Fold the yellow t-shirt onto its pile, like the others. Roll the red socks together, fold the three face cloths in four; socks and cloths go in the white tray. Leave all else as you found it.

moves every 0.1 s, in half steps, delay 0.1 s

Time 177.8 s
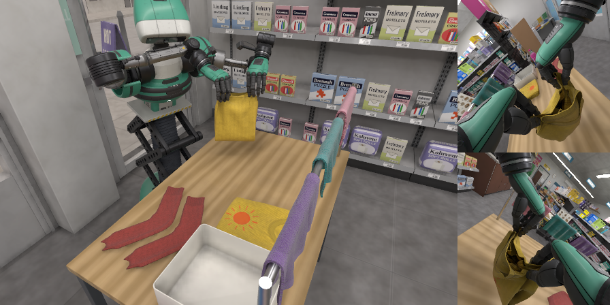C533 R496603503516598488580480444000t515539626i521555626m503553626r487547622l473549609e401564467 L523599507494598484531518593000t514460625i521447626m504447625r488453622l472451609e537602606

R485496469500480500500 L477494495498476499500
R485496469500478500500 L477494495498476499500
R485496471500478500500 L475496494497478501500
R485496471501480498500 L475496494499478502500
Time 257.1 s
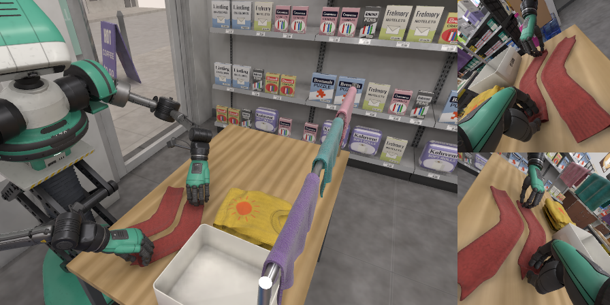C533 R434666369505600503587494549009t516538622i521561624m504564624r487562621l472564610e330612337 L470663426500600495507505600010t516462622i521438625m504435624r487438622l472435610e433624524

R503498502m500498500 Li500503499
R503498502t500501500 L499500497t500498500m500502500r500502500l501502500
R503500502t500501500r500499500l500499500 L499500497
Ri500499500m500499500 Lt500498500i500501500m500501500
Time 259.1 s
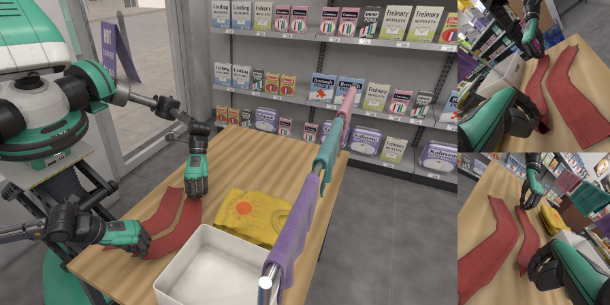C533 R434658370509599505587490548000t516543622i521556624m504557624r487555621l473557609e328611336 L469655425499600490507510599000t516457622i521443625m504444625r487447622l472445610e433622525

R495464504503500495500m500499500 L496464502494500501500i500505498m500502499r500501500
R496466502 L496466502494500501500l500501500
R498466503502500497500r500499500l500499500 L496468502496500500500
R498470503503500495500m500499500 L497470501496500500500
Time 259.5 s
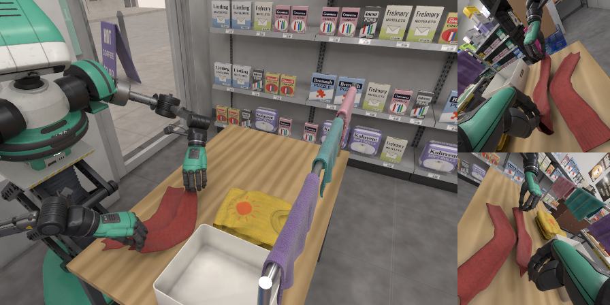C533 R434651371511599507587487548000t516544622i521556624m504556624r487554621l473556609e326609336 L468649425499599486507514599000t516457622i521444625m504445624r487448622l472446610e433621527

R496474502i499497499 L497472501496500500500
R496478502502500497500 L497476501496500500500e503490509
R496482502e496488495 L497482501497500501500
R499488502501500498500t501503499 L499488502
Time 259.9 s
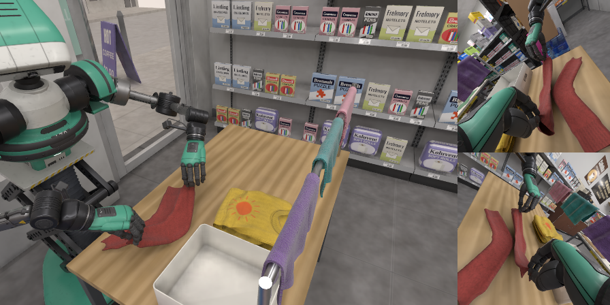C533 R433646372514599508586483548000t515544622i521556624m504556624r487553621l473555609e325608335 L468643425499599483507517598000t516457622i521443625m504445624r487448622l472446610e434620528

R500492500 L497492501499500502500
R500496500 L500496500
hold
hold
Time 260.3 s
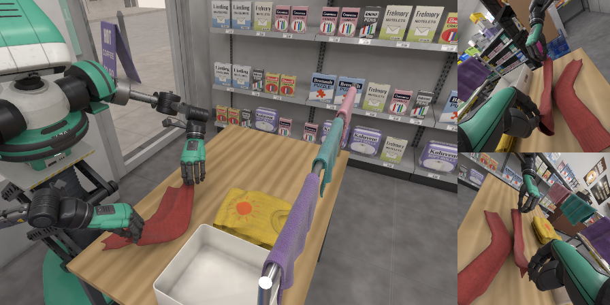C533 R433644372515599509586483548000t515544622i520556624m504556624r487553621l473555609e325606335 L468642426499599483507517598000t516457622i521443625m504445624r487448622l472446610e434619529

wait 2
R496496502 L496496502
R495492504 L495492504
R491486506 L493488507
R487484509 L490484508
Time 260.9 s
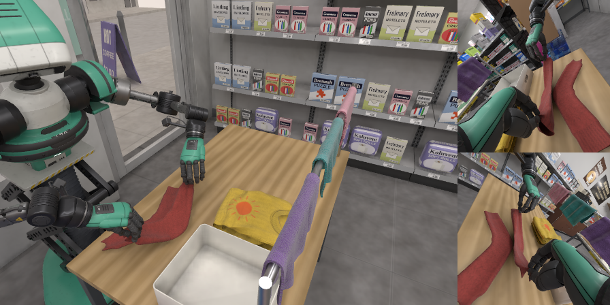C533 R433644372515599509586483548000t515544622i520556624m504556624r487553621l473555609e324606335 L467641426498599483507517598000t516457622i521443625m504445624r487448622l472446610e434619529

R484482511 L486482510
R482482512 L486482510
R485486512 L485484512
R485490512 L485488512
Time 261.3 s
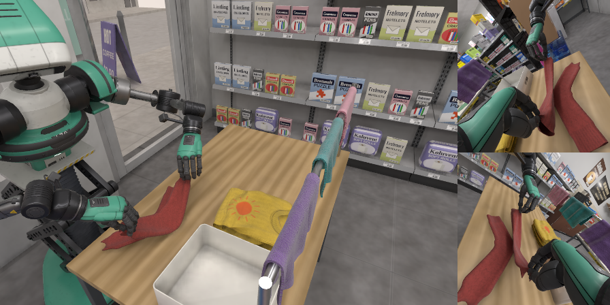C533 R430640374515599509586483548000t515544622i520556624m504556624r487553621l473555609e322605334 L464638428499599483507517598000t516457622i521443625m504445624r487448622l472446610e433617531

R485496512 L486494510
R482500512 L486500510
R484502511 L485504512
R484504511 L484504511
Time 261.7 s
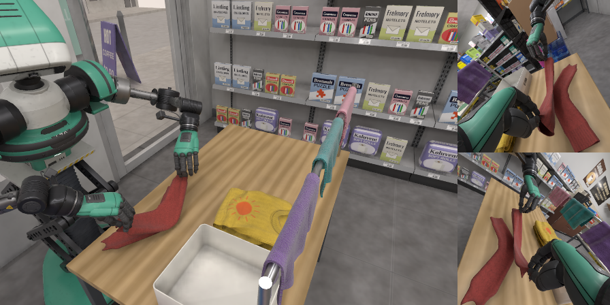C533 R426640377515598509586483548000t515544622i520556624m504556624r487553621l473555609e320604334 L462637430499599483507517598000t516457622i521443625m504445624r487448622l472446610e432617534

R482506512 L484504511
R482508512 L485506512
R484508511 L484508511
R484508511 L485508509
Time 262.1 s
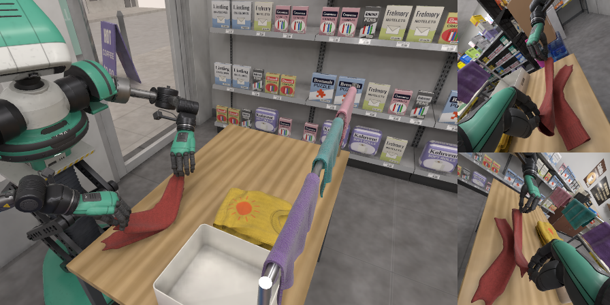C533 R423641379515598509586483548000t515544622i520556624m504556624r487553621l473555609e317603334 L459638432499599483507517598000t516457622i521443625m504445624r487448622l472446610e431616538

R484512511 L486512510
R484516511 L486514510
R484520511499500502500 L485520509503500499500
R484524511498500503500 L485524509
